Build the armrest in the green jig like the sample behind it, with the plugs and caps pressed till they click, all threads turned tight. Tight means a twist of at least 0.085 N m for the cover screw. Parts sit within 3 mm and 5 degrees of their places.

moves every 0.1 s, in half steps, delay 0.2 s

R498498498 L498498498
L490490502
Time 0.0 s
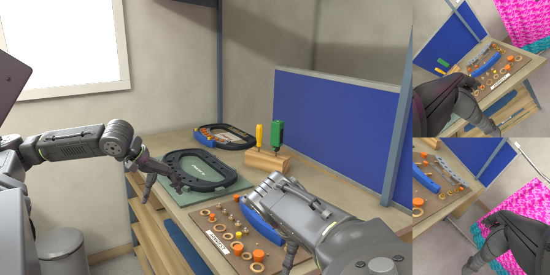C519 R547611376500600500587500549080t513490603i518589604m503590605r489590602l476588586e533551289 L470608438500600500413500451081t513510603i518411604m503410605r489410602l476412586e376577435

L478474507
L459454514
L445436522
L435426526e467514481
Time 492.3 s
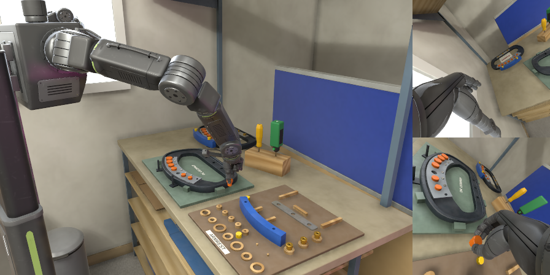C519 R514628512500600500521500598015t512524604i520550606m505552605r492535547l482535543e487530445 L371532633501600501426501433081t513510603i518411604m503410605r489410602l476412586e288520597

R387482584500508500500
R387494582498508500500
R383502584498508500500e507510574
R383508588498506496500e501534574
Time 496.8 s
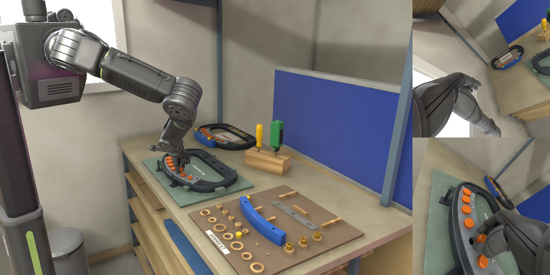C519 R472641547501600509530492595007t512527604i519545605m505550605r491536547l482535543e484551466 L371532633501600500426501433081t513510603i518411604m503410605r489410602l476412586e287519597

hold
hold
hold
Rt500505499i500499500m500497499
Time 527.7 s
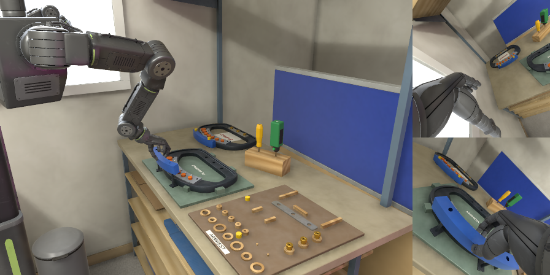C519 R453626549513599508587484546020t513523604i520556605m505556604r491536547l482535542e461527505 L358529622501600500426501433081t513510603i518411604m503410605r489410602l476412586e275516586

R527498523e498494504 B486500500
R525498519e498494504 B488500500
R521498517 B490500500
R518498513 B492500500
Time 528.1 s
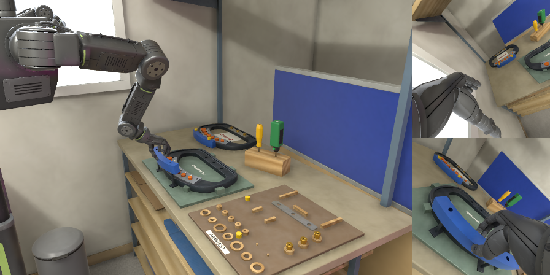C519 R453626549513599508587485546020t513523604i520556605m505556604r491536547l482535542e456526501 L355529619501600500426501433081t513510603i518411604m503410605r489410602l476412586e271516582

R516498511 B494500500
R510498506 B496500500
R506498502
hold
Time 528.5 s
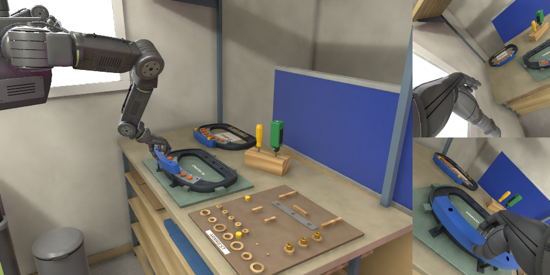C519 R454626550513599509587484546020t513523604i520556605m505556604r491536547l482535542e454526499 L352529617501600500426501433081t513510603i518411604m503410605r489410602l476412586e269516581

hold
hold
hold
R494504494502498498500
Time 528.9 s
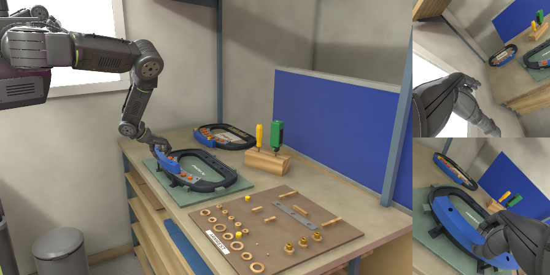C519 R454626550513599509587484546020t513523604i520556605m505556604r491536547l482535542e454526499 L352529617501600500426501433081t513510603i518411604m503410605r489410602l476412586e269516581

R492510490504498496500e500522494
R488516488506498494500e503534486
R489518486506498494500e505538482
R492516490e505536482
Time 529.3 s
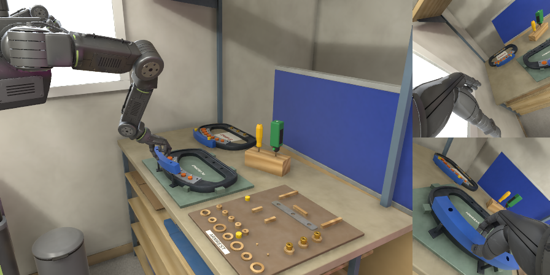C519 R453627549514599510587483547020t513523604i520556605m505556604r491536547l482535542e454528499 L352529617501600500426501433081t513510603i518411604m503410605r489410602l476412586e269516581

R496514492e505532482
R498510496e505524484
Re505520484
hold
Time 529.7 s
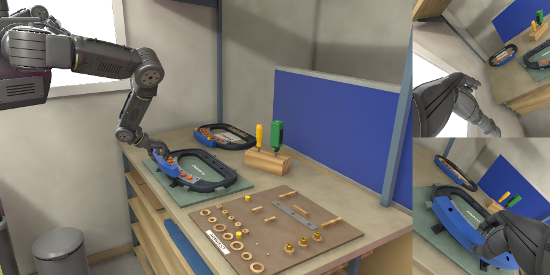C519 R452630548516598512586480547020t513523604i520556605m505556604r491536547l482535542e455533496 L352529617501600500426501433081t513510603i518411604m503410605r489410602l476412586e269517581

R500500496e505516486
R504500498e507516484
R506500500e507518482
R508500500e507516482
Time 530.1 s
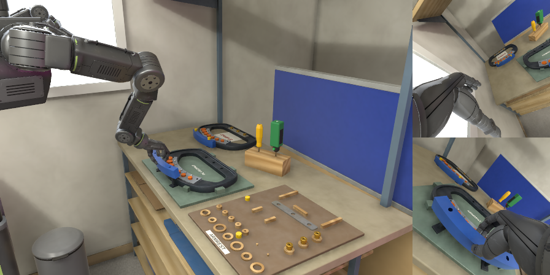C519 R452631548516598512586480547020t513523604i520556605m505556604r491536547l482535542e456536494 L352529617501600500426501433081t513510603i518411604m503410605r489410602l476412586e269516581

R508498500e507514482
R508498500498500504500e507510484
R508500500496500510500e509508482
R508500500493500514500e511504480
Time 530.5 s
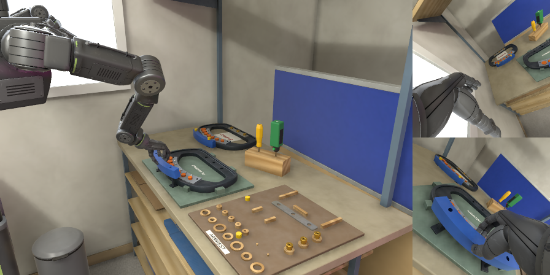C519 R453631549516598511586481547020t513523604i520556605m505555604r491536547l482535542e457538491 L352529617501600500426501433081t513510603i518411604m503410605r489410602l476412586e269517581

R508502502491500518500e511502480
R506502500491500520500e511502480
R506504502491500518500
hold
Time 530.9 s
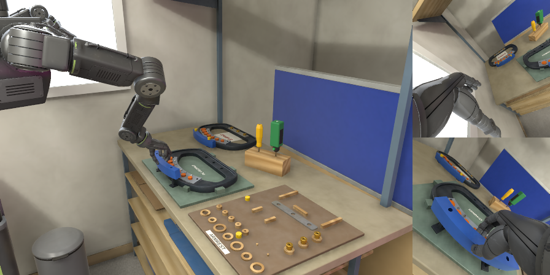C519 R454631549507599507587490548020t513523604i520556605m505555604r491536547l482535542e459538488 L352529617501600500426501433081t513510603i518411604m503410605r489410602l476412586e269516581

R502500498498500508500
R500498498
hold
R500498498
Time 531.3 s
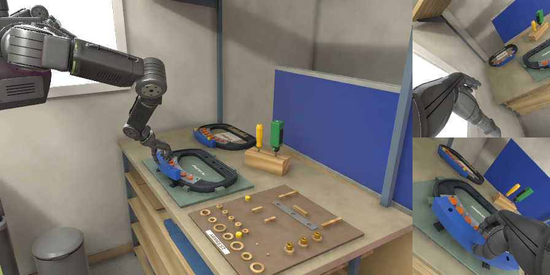C519 R454632549502600504588496548020t513523604i520556605m505555604r491536547l482535542e460538486 L352529617501600500426501433081t513510603i518411604m503410605r489410602l476412586e269516581

hold
R500500498e500506496
R500514498e496526490
R500528498502500498500e491542486
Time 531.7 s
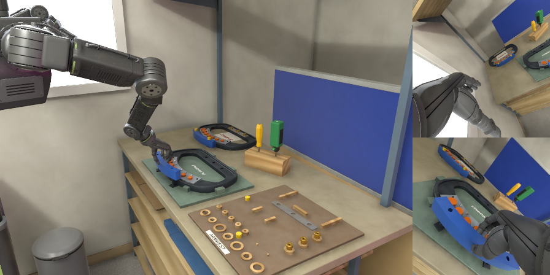C519 R454632549501600505588497548020t513523604i520556605m505555604r491536547l482535542e460538486 L352529617501600500426501433081t513510603i518411604m503410605r489410602l476412586e269516581

R500540496e484548489
R500542496
R500538496502500498500t500512497i499495499m500493498
R498528498
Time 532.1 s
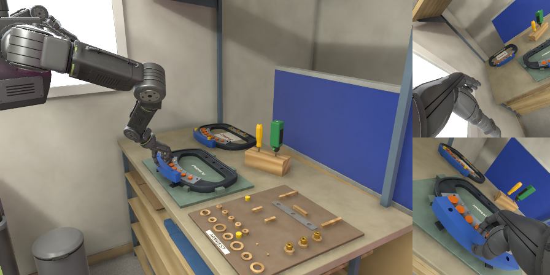C519 R454636549502600505588496548020t513523604i520556605m505555604r491536547l482535542e458544484 L352529617501600500426501433081t513510603i518411604m503410605r489410602l476412586e269516581

hold
R500506498
hold
hold
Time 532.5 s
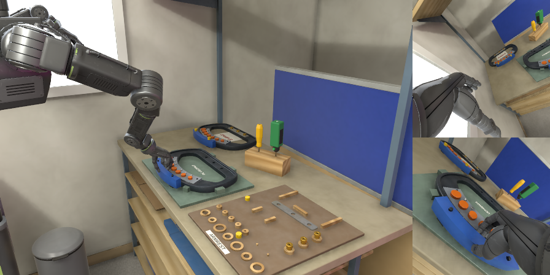C519 R454641549502600506588495548020t513523604i519556605m505556605r491536547l482535542e457547484 L352529617501600500426501433081t513510603i518411604m503410605r489410602l476412586e269516581

hold
R500500496t500506498i500498499m500496498
Rt500499500i500499500m500499500
Ri500501500m500501500
Rt500499500i500502500m500502500
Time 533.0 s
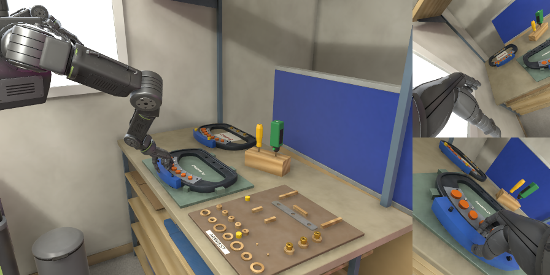C519 R454641549502600506588495548021t513522604i519556605m505556605r491536547l482535542e457547484 L352529617501600500426501433081t513510603i518411604m503410605r489410602l476412586e269516581

Rt500498500i500503500m500503500
Rt500497500i500503500m500503500
Rt500495500i500505500m500505500r500500502l500499503
Rr500499503
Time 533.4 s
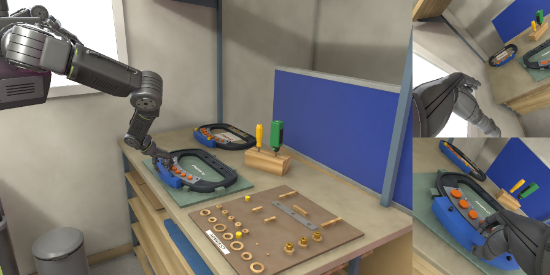C519 R454641549502600506588495548027t512520604i519559605m505559605r491536547l482535542e457547484 L352529617501600500426501433081t513510603i518411604m503410605r489410602l476412586e269516581

Rm500503500r500498506l500498505
Rl500499502
Rr500500503
Rr500500503l501500501
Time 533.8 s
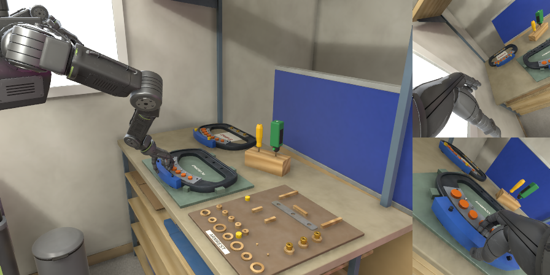C519 R454641549502600506588495548034t512516604i519563605m505563605r492534551l482533546e457547484 L352529617501600500426501433081t513510603i518411604m503410605r489410602l476412586e269516581

Rr500500502
hold
R500492498r500500501l500500501
R500480498l500500501
R500466498l500500501
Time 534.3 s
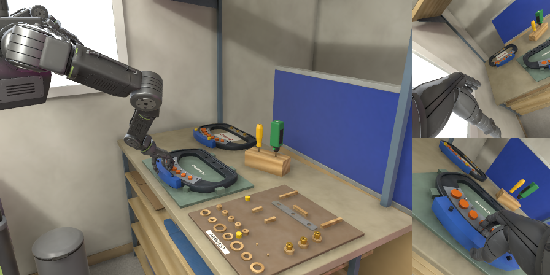C519 R454641549502600506588495548035t512516604i519563605m505563605r492534555l482533548e457547484 L352529617501600500426501433081t513510603i518411604m503410605r489410602l476412586e269516581

R500454498l500500501
R500456498l500500501
Rl500500501
hold
